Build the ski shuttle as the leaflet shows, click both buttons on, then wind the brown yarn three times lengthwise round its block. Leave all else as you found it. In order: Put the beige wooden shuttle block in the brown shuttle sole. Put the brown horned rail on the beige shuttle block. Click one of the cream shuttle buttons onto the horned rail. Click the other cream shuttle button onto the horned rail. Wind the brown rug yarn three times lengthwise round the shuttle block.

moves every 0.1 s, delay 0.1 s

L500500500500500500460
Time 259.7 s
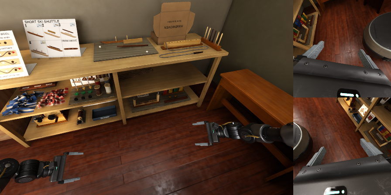C544 R574681355422557524502464593110e632588297 L410689312574560530504541409110e369623236

L500500500511509504460
L500500500527522511460
L500500500538531516500
L500500500542534517464
L500499500543535517500
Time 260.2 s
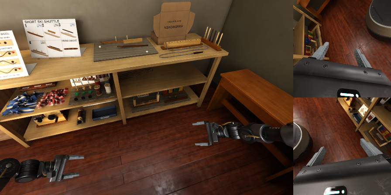C544 R574681355422557524502464593110e632588297 L411689312574560530464573442067e366620237

L499500500543535517500
L500500500543534517500
L500500500543534517500
L500499499542534517500
L500499500543534518500
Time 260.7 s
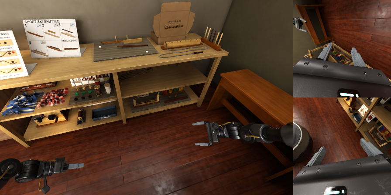C544 R574681355422557524502464593110e632588297 L411689312575560530433565536060e362615238

L500500500542534518500
L500500500543535518500
L500500500542535517500
L499500500543535517500
L500500500543535517500
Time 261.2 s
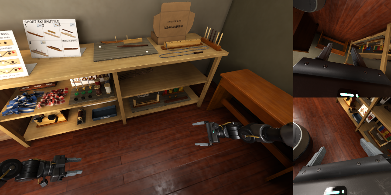C544 R574681355422557524502464593110e632588297 L411689312574560530467494594060e358610240

L500500499543534517500
L500500500542534517500
L500500500543534517500
L498493505535529516500
L495483511524521514500
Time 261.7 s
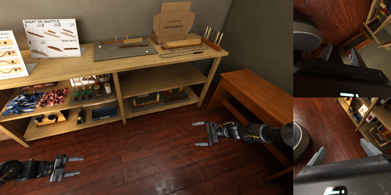C544 R574681355422557524502464593110e632588297 L410688313574560530530431566060e355605242

L492474518515514512500
L491472519512511511500
L492472520512511511500
L491472520512511512500
L491472520511512512500
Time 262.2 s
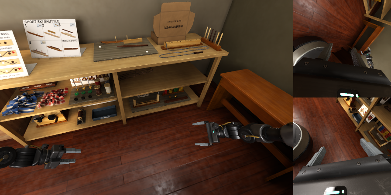C544 R574681355422557524502464593110e632588297 L406674322567568529558427538060e351596247

L491473519511512511500
L492473519511511511500
L492473520512511511500
L491472521512512511500
L491472520512512511500
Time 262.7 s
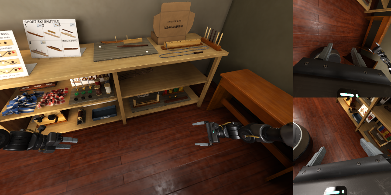C544 R574681355422557524502464593110e632588297 L402660333559575531576436509060e349588253

L491472520512511511500
L492472520512511511500
L492471521512511512500
L492472520511512512500
L492472521512512511500
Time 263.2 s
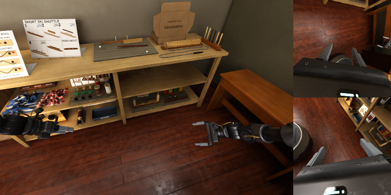C544 R574681355422557524502464593110e632588297 L397646343550579536587454480060e349581259

L491472521512511511500
L491472520512511511500
L492472520511511511500
L492471521512512512500
L492471521512512511500
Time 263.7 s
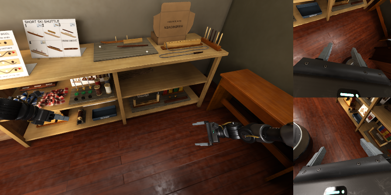C544 R574681355422557524502464593110e632588297 L393631354542579544587479455060e349575264

L492472520512511511500
L491471521512511511500
L492471520512511511500
L492471521512511511500
L492471521512511512500
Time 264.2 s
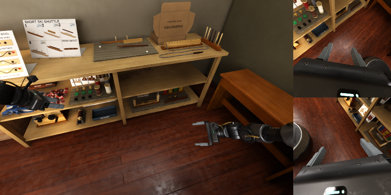C544 R574681355422557524502464593110e632588297 L389616364536577553577507436060e350569269

L492470521512511512500
L494478515509509509500
L497490507
hold
hold
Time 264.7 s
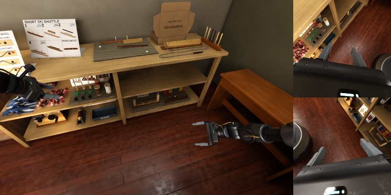C544 R574681355422557524502464593110e632588297 L386607371534574558567524430060e351565272

hold
B504500503
B513500510
B525500520
B537501529
R498501502 L498503502 B547502538
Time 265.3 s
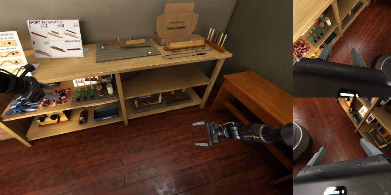C544 R574681356422557524502464593110e630588302 L386607371534574558567525430060e350566273

B555502543
B560502545
R500500500 B564503549
B563503550
B561503547
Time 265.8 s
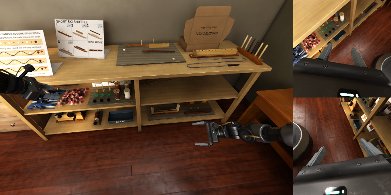C544 R574681355422557524502464593110e629588303 L386607371534574558567524430060e349565272

B555502541
B548502537
B537501529
B526501520
B514501511
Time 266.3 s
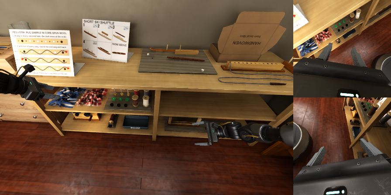C544 R574682355422558524502465593110e632588298 L386608370534574558567524430060e351565271

R502499498 L502498499 B506501502
B507500492
B515500482
B525500473
R500502502 L501503504 B534499465
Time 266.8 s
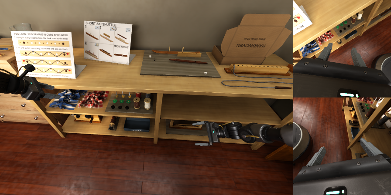C544 R574681356422557524502464593110e633588299 L386607371534574558567525430060e351566276

B541499456
B546498449
R501500500 L501499500 B553497442
B558497438
R501501501 B563496435
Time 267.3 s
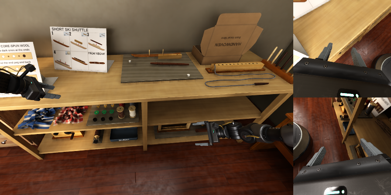C544 R575681355422558524502464593110e634588298 L387607371534574558567524430060e352566279

L501500501 B567496429
B568495428
B569495428
B570495426
B569495428
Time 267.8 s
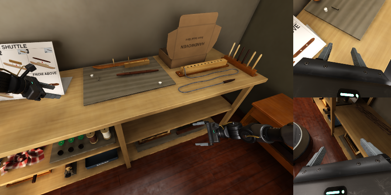C544 R575681355422558524502464593110e634588297 L387607371534574558567524430060e353566281

R500501500 B567495431
B566495433
B561496438
B556496444
B549497450
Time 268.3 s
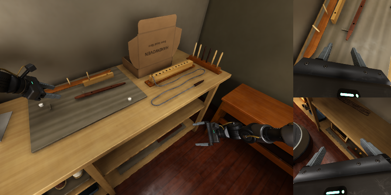C544 R575682354422558524502464593110e634588296 L387608371534575558567524430060e352566278

L499498497 B542497457
B536498464
B529498471
R499499500 B521499480
R499499500 B512499489
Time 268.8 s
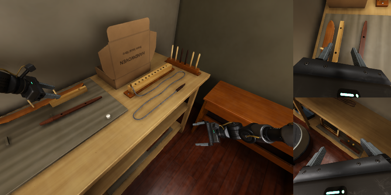C544 R575682354422557524502464593110e632588296 L386608371534575557567524430060e351565273

R498498500 L498498497
hold
hold
hold
L501501501
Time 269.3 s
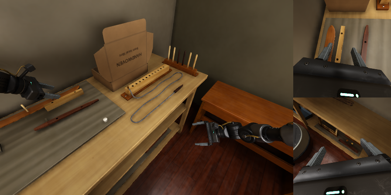C544 R574681355422557524502464593110e632588297 L386607371534574558567524430060e351566272

hold
hold
hold
hold
L491500500500499500500
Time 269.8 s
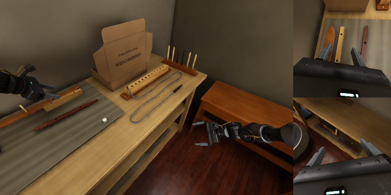C544 R574681355422557524502464593110e632588297 L386608371534574558567524430060e351566272

L483500500
L486500500500499500500
L494500500
hold
hold
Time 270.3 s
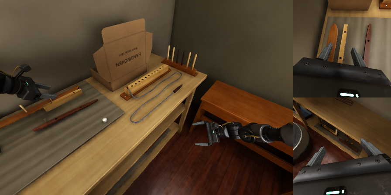C544 R574681355422557524502464593110e632588297 L382608371533574558568524431060e351565271

hold
L505515506500499500475
L510529513
L513535516
L511530515500499500500
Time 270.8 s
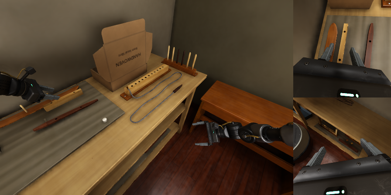C544 R574681355422557524502464593110e632588297 L384615374533575558568524431038e353569274

L508523511
L503516507
L501508504
hold
hold
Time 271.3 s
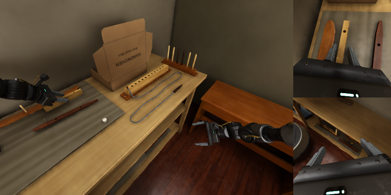C544 R574681355422557524502464593110e632588297 L387624379532575558569524432035e356573277

L501499500500500500465
hold
hold
hold
hold
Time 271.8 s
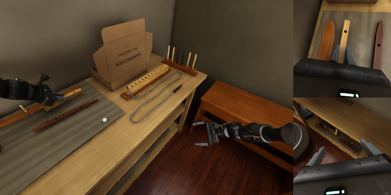C544 R574681355422557524502464593110e632588297 L387624379532575558569524432017e356573277

hold
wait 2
L502483497
L504468493
L497461485499500499500
L488467478497500497500
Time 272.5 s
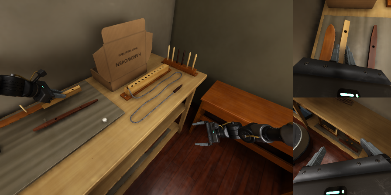C544 R574681355422557524502464593110e632588297 L387614376532575558569523432017e354569276

L476476473495500494500
L467486469494500493500
L463491466493500493500
L463491466493500493500
L464491466493500493500
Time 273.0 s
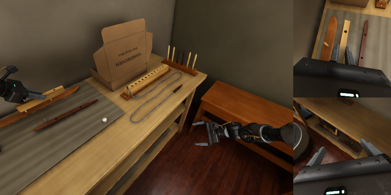C544 R574681355422557524502464593110e632588297 L372606360541576550571508430017e348562265

L467492469494500494500e492482483
L478495480496500496500e494484490
L491497492
hold
hold
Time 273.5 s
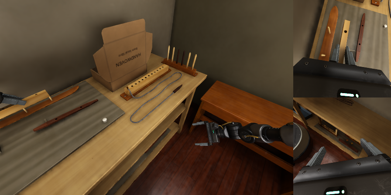C544 R574682355422557524502464593110e632588297 L362604351545576546571500430017e345557260

hold
L494503517e507493519
L489505535e516485540
L487507546e526481554
L487507543500499501500e532482554
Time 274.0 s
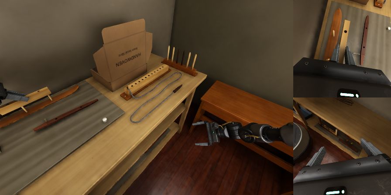C544 R574681355422558524502464593110e632588297 L359606363546576545571499430017e352552274

L491505527e523489536
L495504510e509496513
L498506500
L499508499
L500508501
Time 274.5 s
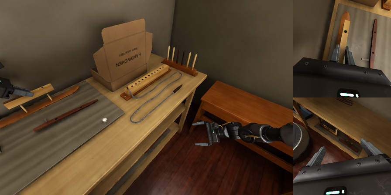C544 R574682355422557524502464593110e632588297 L356609370545576546572500430017e358550283

L501508501
L501511499
L500516499
L499522500
L499519500
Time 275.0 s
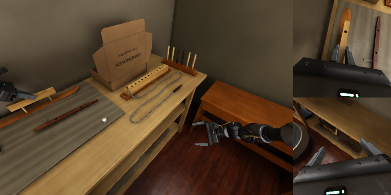C544 R574682355422557524502464593110e632588297 L356616370545577546572500430017e357554283

L501516499
L501514499
L500512500
L499509500
L500505500
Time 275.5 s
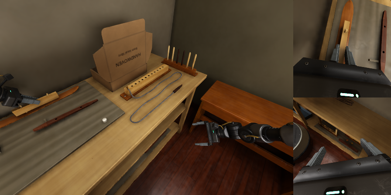C544 R574682355422558524502464593110e632588297 L356623370545576546572500430017e358558283

hold
L500501500499499501500
hold
L500501500
hold
hold
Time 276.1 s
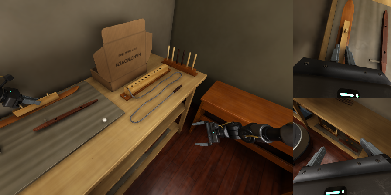C544 R574682355422557524502464593110e632588297 L356623370545576547572500431017e357558283

L500501500500500501514
hold
hold
L500500500499500500500
hold
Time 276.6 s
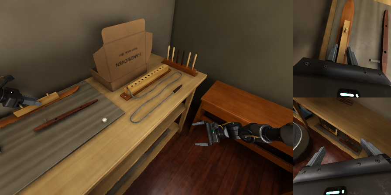C544 R574682355422557524502464593110e632588297 L356624370545576547572500431031e357558282

hold
L501489499500500500529
L502470499
L511463493501501499500
L526474483502502498500
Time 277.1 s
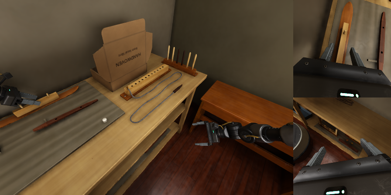C544 R574682355422558524502464593110e632588297 L357616369545576546572500431060e355554280

L537489475504503496500
L541499471504503495500
L543504471504503495500
L545505471504503495500
L545506471505503495500
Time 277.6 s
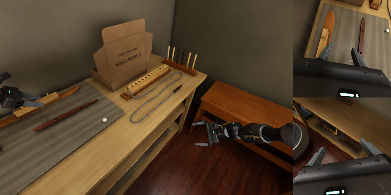C544 R574682355422557524502464593110e632588297 L377613357551571549569500427060e345560258

L544506471505503495500
L534505477503503496500
L518502488
hold
L501501500500500499500
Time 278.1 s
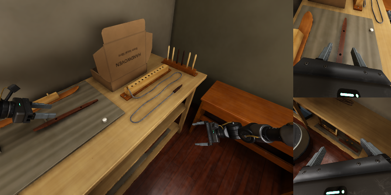C544 R574682355422557524502464593110e632588297 L392614346557565550566500425060e342562249

hold
hold
L510511509500500500482
L520521518500499500500
L523525521
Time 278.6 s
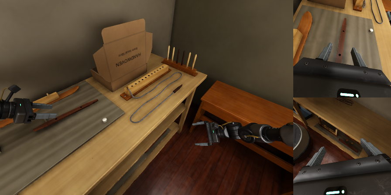C544 R574681355422557524502464593110e632588298 L395617348557565550566500425060e344565254

L519522518
L514517512
L508513507
L503507503
hold
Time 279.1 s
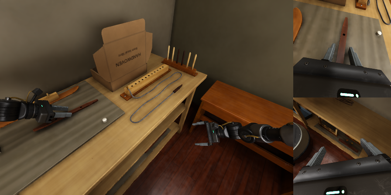C544 R574682355422557524502464593110e632588297 L402627355557565551567500425042e346570260

L501500500
L500500500500500500460
L500500500500500500460
L500500500500500500463
hold
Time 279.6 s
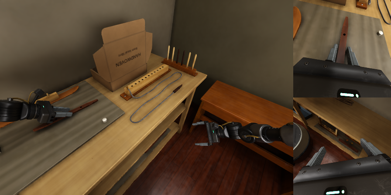C544 R574682355422557524502464593110e632588297 L402627355557565551567500425021e347570260

hold
hold
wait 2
L499481500
L497464499
L484460497500499500500
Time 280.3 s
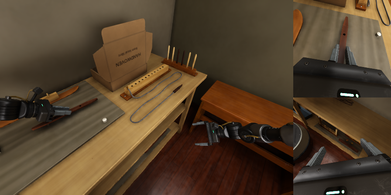C544 R574682355422557524502464593110e632588297 L402620355557565551567500426021e346567259

L470468495
L456479494501498499500
L448489494501498499500
L445494493501498499500
L445495493501498499500
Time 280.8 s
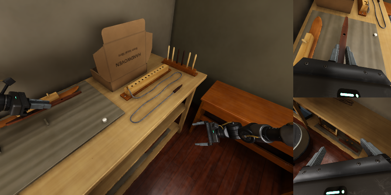C544 R574682355422557524502464593110e632588297 L380610352556563553569500427021e343562252

L446495492501498499500
L449495493501498500500
L467496496
L488499498500499500500
L500500500
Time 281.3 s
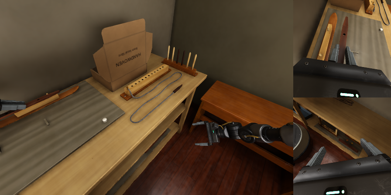C544 R574682355422558524502464593110e632588297 L361608349555562555571500429021e342560250

hold
hold
L497501513
L494502526e509497530
L493503533
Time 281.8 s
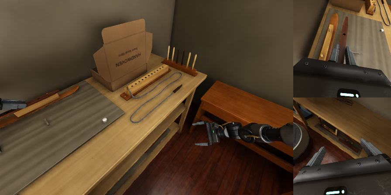C544 R574681355422557524502464593110e632588298 L360609355556562556571500429021e344560256

L492503533500499501500
L492504531
L492504528500499500500
L495504519
L499506508
